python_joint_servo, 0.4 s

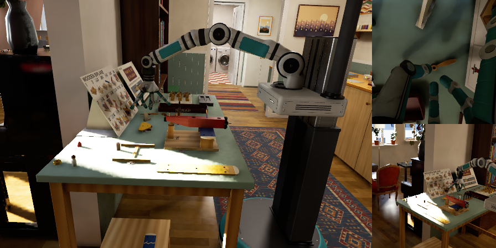R joints 17 64 53 0 62 44, 744 -203 50, 0 0 -100, 49 -87 0, 23, tips 0 -20 147, 113 -37 129, 11 15 147, -12 16 146, -112 -36 130. Torso joints 709. Base. Camera 558 1203 455, -2 -94 -34, -100 1 4
arm.servo_j([0.291, 1.118, 0.933, 0.006, 1.085, 0.765])
arm.gripper.move(0.023)
arm.move_thumb(0.000, -0.020, 0.147)
arm.move_index(0.113, -0.037, 0.129)
arm.move_middle(0.011, 0.015, 0.147)
arm.move_ring(-0.012, 0.016, 0.146)
arm.move_little(-0.112, -0.036, 0.130)
torso.move(0.709)
base.move(0.000, 0.000, 0.000)

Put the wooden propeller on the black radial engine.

arm.servo_j([0.292, 1.166, 0.924, 0.003, 1.055, 0.750])
arm.move_index(0.113, -0.036, 0.129)
arm.move_middle(0.011, 0.015, 0.146)
arm.move_ring(-0.012, 0.016, 0.147)
arm.move_little(-0.114, -0.037, 0.129)
